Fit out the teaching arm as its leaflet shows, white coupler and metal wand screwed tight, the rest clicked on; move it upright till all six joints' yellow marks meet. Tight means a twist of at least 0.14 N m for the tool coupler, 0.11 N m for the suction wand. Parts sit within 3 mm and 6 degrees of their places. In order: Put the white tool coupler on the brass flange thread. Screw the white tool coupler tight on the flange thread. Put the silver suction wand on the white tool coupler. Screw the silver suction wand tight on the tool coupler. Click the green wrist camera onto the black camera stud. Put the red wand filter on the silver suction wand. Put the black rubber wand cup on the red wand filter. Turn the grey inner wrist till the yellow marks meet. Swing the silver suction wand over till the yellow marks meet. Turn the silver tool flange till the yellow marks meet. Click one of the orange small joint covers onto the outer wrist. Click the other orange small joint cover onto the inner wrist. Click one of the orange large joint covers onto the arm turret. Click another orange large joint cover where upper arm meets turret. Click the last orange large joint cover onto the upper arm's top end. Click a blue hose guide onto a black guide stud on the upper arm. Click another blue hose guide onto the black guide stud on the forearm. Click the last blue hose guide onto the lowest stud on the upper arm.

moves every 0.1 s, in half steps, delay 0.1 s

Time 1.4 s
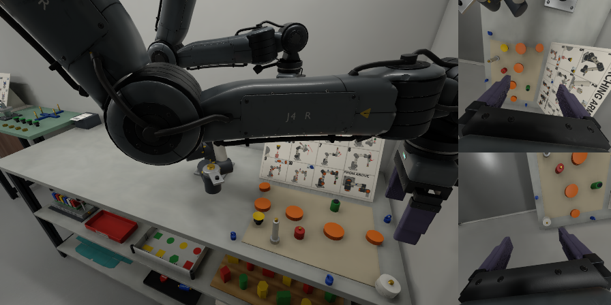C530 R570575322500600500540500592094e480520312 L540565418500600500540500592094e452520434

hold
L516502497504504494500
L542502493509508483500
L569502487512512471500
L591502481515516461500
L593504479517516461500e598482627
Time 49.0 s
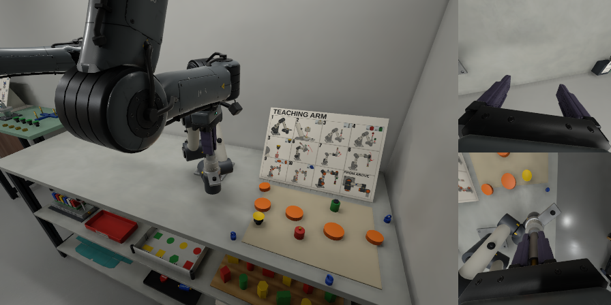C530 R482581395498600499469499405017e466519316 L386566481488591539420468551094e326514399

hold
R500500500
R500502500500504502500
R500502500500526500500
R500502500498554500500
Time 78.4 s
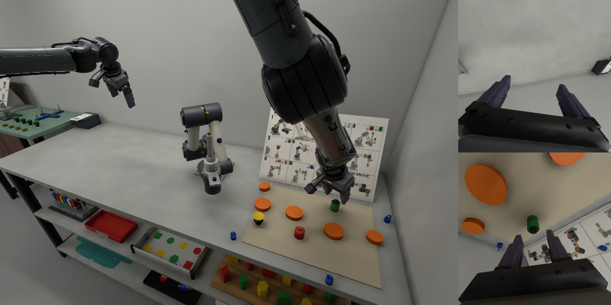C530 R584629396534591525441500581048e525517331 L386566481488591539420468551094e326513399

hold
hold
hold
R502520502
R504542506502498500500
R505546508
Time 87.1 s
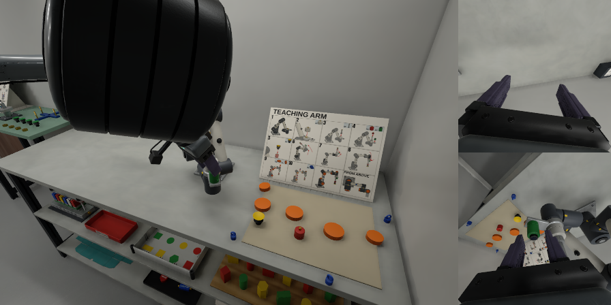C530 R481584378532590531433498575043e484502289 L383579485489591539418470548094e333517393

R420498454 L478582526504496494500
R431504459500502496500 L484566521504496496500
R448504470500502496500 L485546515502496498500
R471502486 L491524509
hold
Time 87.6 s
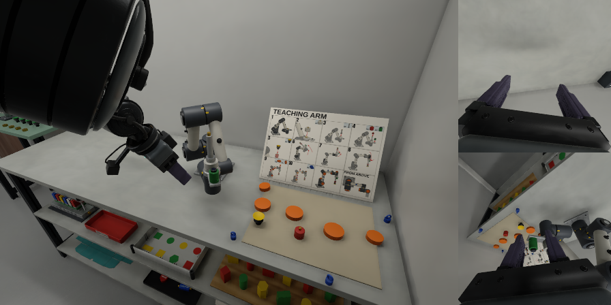C530 R465584369536588531435500576043e474498287 L378594490491591540415472545094e340521392

hold
hold
hold
B493496499
B482489496
B469482494
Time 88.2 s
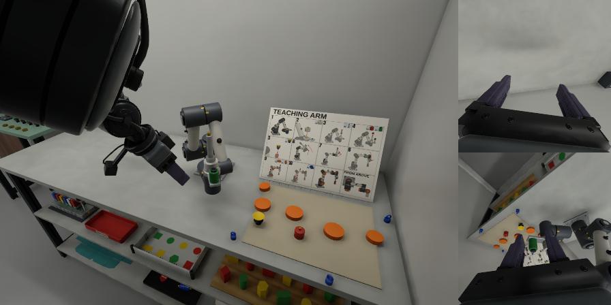C530 R465584369536588531435500576043e473498286 L379594490491591541415472545094e341521391

B460476492
R500500496 B453472491
B450470490
B451471490
B455474491
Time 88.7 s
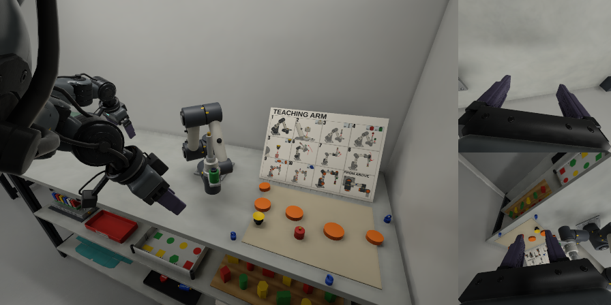C530 R467584337537588529438500578043e473498252 L385594461492591540417472548094e344521362

B463478493
B474484495
B486492497
hold
hold
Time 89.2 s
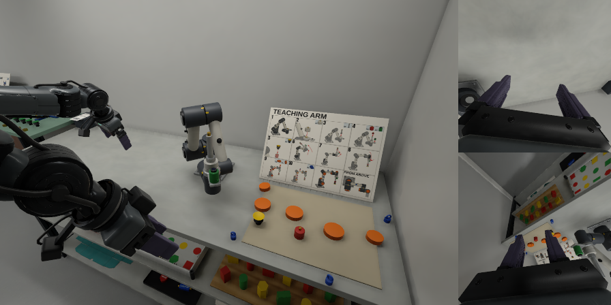C530 R468584319537588528439500579043e472498237 L389595444493591541418472550094e345521349

hold
hold
hold
hold
R517510511500500500508
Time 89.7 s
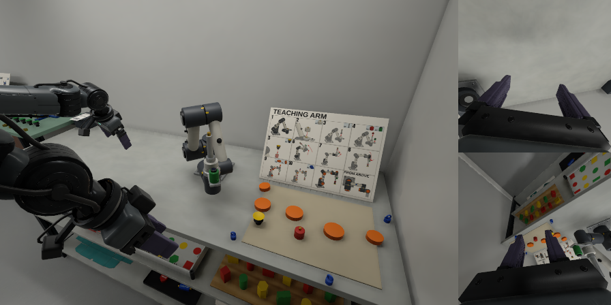C530 R468584320537588528439500579043e472498238 L388594445493591541418472550094e345521349

R538522523
R559534538
R570542547498500502500
R578546550
R580546550
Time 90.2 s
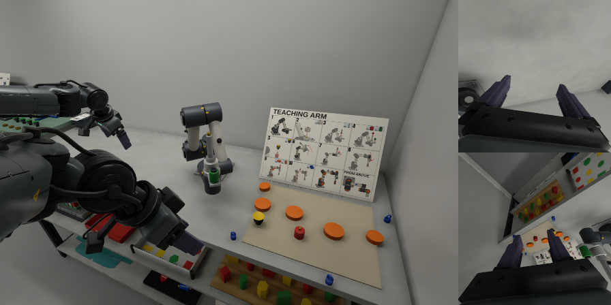C530 R482592328537589528439500579051e480506244 L388594445493591541418472550094e345521349

R580546548500500502500
R578544550
R578544550498502502500
R578546550e541528541
R578546550
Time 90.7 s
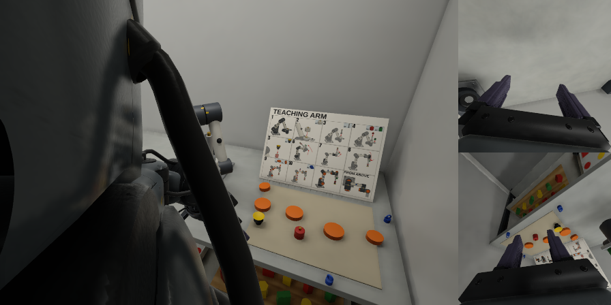C530 R502604341536589527440500580051e489513251 L388594445493591541418472550094e345521349

R580546550500500502500
R578546550498500504500
R578544550
R578544550
R576546551500500502500
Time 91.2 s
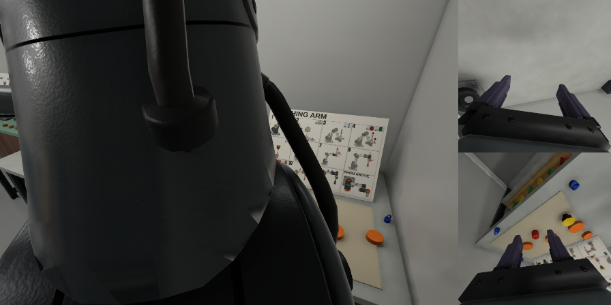C530 R524617355535590526440500580051e497521265 L388594445493591541418472550094e345521349

R576544549
R572540547
R557532538498500502500
R540524525
R523514514
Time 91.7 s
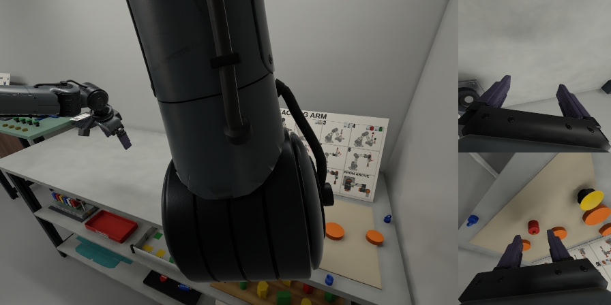C530 R545629368534591525441500580051e504527285 L388594445493591541418472550094e345521349

R511508507
hold
R502500500
hold
hold
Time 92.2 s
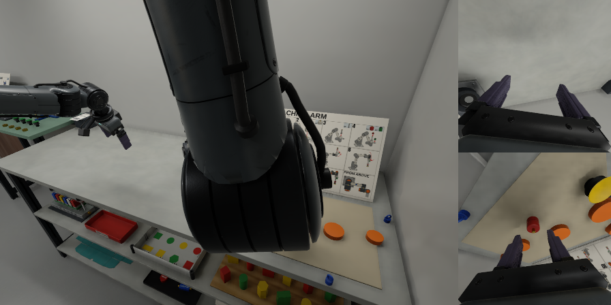C530 R547630369534591525441500580051e504527287 L388594445493591541418472550094e345521349

hold
R504520502502502500500
R508540505
R509544507
R508538505
R504528502
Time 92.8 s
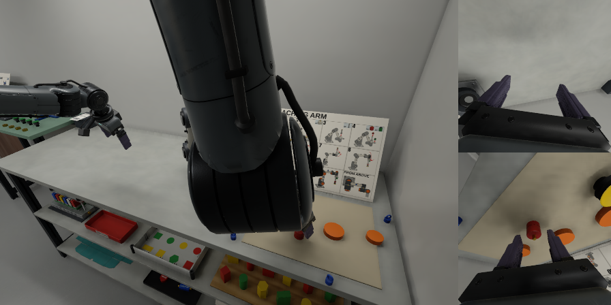C530 R549637370534591525441499581051e505528293 L388594445493591541418472550094e345521349

R502516502500500498500
hold
hold
hold
R500500500500500500460
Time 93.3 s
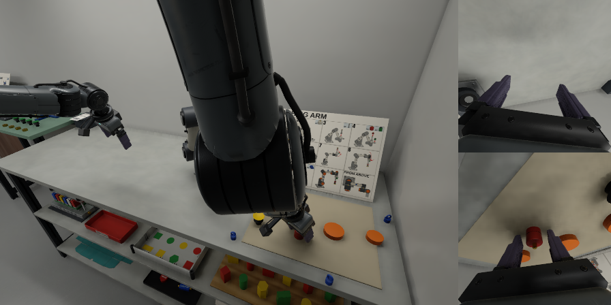C530 R549641371535590525441500581051e505528298 L388594445493591541418472550094e345521349

R500500500500500500460
R500500500500500500460
R500500500500500500460
R500500500500500500466
hold
hold
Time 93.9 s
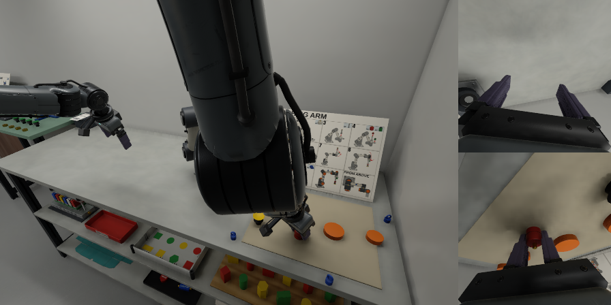C530 R549641371535590525441500581029e505528298 L388594445493591541418472550094e345521349

hold
R496480498500500502500
R490456497500498502500
R478434496498494500500e503492434
R464418501500490500500
R449416514500482500500
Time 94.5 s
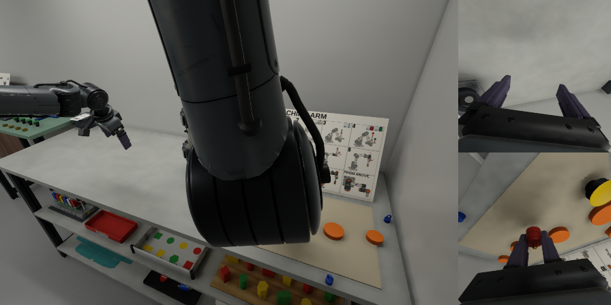C530 R545630370533591526439500579029e505527289 L388594445493591541418472550094e345521349

R438422525500476500500
R434424533502474500500
R434424531502472502500
R434424529500472502500
R434424529500472500500
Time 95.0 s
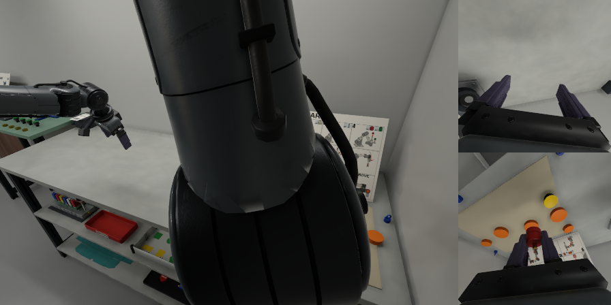C530 R527606378525591534421499561029e505524275 L388594445493591541418472550094e345521349

R432424529500472500500
R432424529502474502500
R434424531502474502500
R434426529500472500500
R434424531500474500500
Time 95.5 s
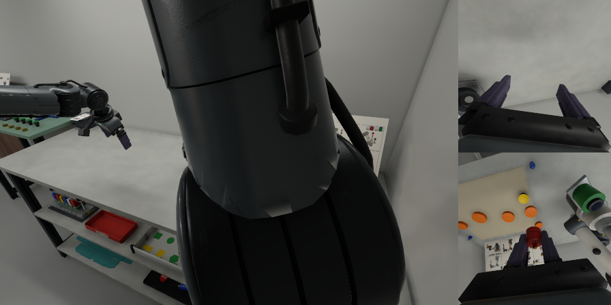C530 R508585386515590540408498538029e507523274 L388594445493591541418472550094e345521349

R432424529500474500500
R432424529502472502500
R434426527502472502500
R434428527500474500500
R440432527500476500500
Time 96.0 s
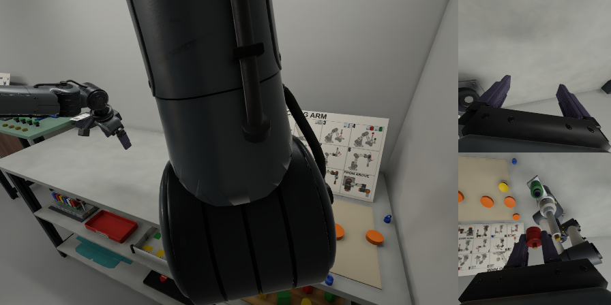C530 R490564394504590543401498513029e501526281 L388594445493591541418472550094e345521349

R455460521500482500500
R471492510500490502500
R486508505
R496510502500498500500
R500506500
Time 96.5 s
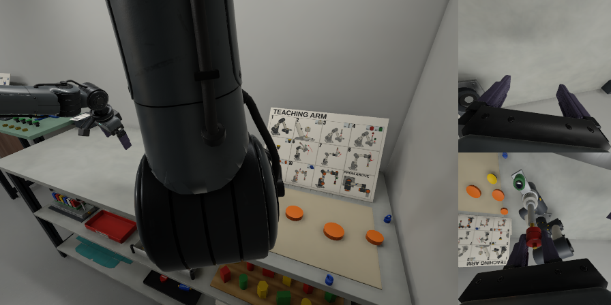C530 R483560397499590544400497504029e496528285 L388594445493591541418472550094e345521349

R500502500
hold
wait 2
R502504500
R502510500
R500512500
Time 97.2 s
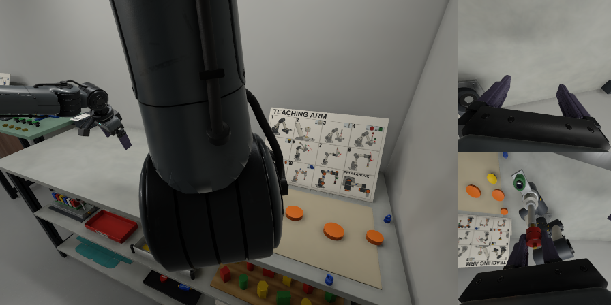C530 R483561397499590544400497504029e497528285 L388594445493591541418472550094e345521349

R500510500
R500508500
R500508500
hold
hold
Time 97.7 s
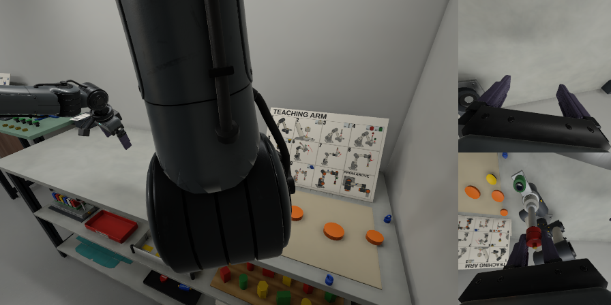C530 R483564397499590544400498504029e498528285 L388594445493591541418472550094e345521349

hold
R500504500
R500508500
R500508502
R500508502
R500510500
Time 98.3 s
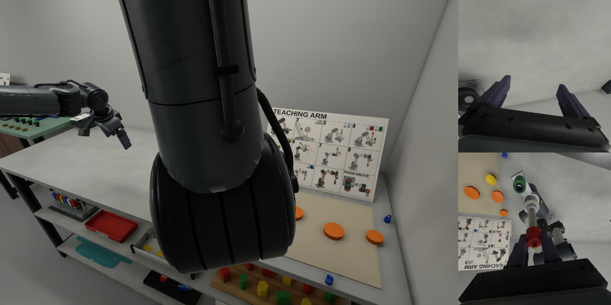C530 R483565397499590544400498504029e498527285 L388594445493591541418472550094e345521349

R500510500
hold
hold
R500506500
R500504500
R500500500
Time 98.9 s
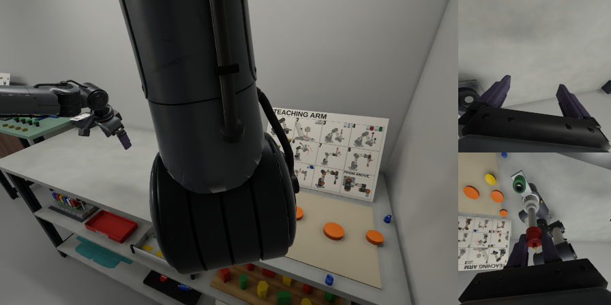C530 R483565397499590544400497504029e498527285 L388594445493591541418472550094e345521349

hold
hold
hold
hold
R500500500500500500515
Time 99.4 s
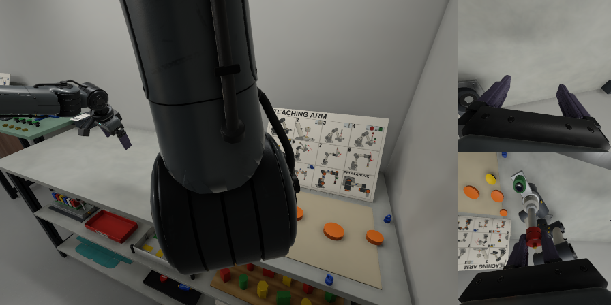C530 R483565397499590544400497504029e499527285 L388594445493591541418472550094e345521349

hold
hold
hold
hold
hold
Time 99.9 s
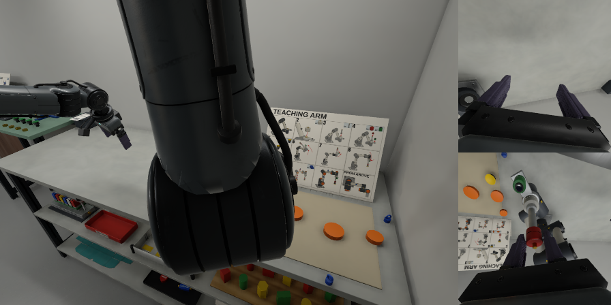C530 R483565397499590544400497504044e498527285 L388594445493591541418472550094e345521349

hold
hold
R500478496
R501458488498500500513
R510462469500500500500
R522480448
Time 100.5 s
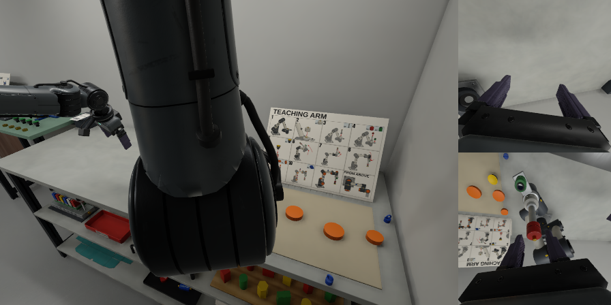C530 R483559395499590544400497504044e495528284 L388594445493591541418472550094e345521349

R535510429502502500500
R541536425504502500500e497466404
R547554426506502498500e513458407
R549564436506504498500e518458418
R545576455508504499500e522468444
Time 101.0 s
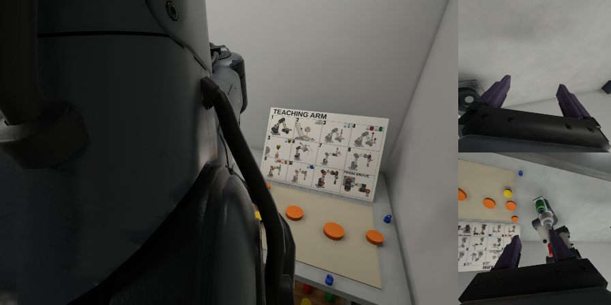C530 R495569375501588547400498506057e492518259 L388594445493591541418472550094e345521349

R544586475510504499500e522482470
R542594497510504497500
R537596513508506497500
R534594522508506497500
R532594524510504497500
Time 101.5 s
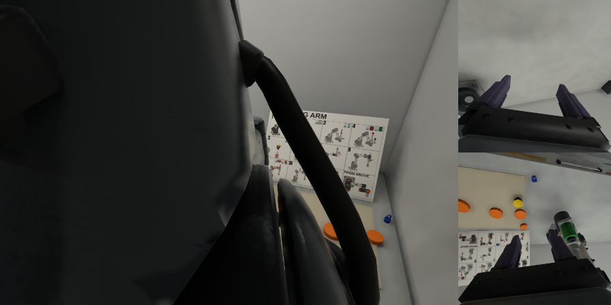C530 R506594374504584554400499510057e495518259 L388594445493591541418472550094e345521349

R532596524510504499500
R532596524510504499500
R532594522510504497500
R530588520508504497500
R525570516506504500500
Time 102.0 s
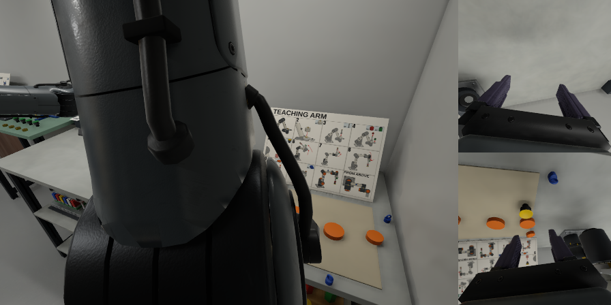C530 R515620380508578562401500513057e497525274 L388594445493591541418472550094e345521349

R517548513504504500500
R511528507
R504514504
R502506502
R500504500
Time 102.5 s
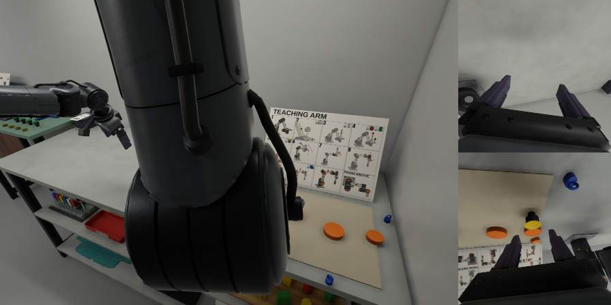C530 R518628382509577563401499515057e497527280 L388594445493591541418472550094e345521349

R500502500502500500500
hold
hold
hold
R501518508500500498500
R503538516
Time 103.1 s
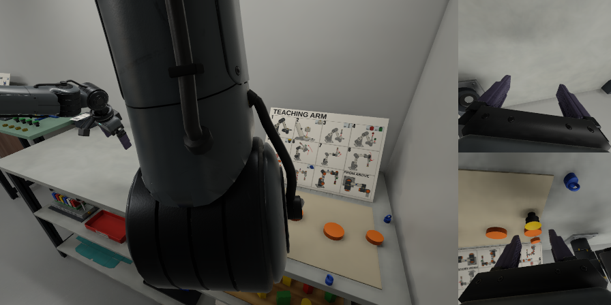C530 R518629382509577564401500515057e497527282 L388594445493591541418472550094e345521349

R501542518
R501538514
R501528508
R500514506
R500506502
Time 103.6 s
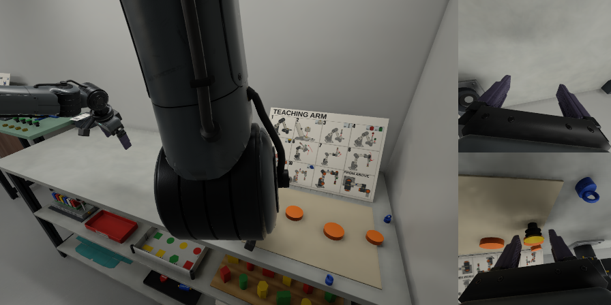C530 R518638386510576564401500515057e498529292 L388594445493591541418472550094e345521349

hold
hold
R500500500500500500460
R502500500500500500460
R502500500500500500460
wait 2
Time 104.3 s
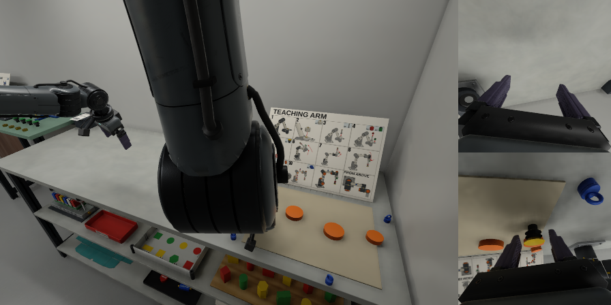C530 R518639386510576564401500515056e498529293 L388594445493591541418472550094e345521349

R500500500500500500460
hold
hold
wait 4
R498480494
R493454486
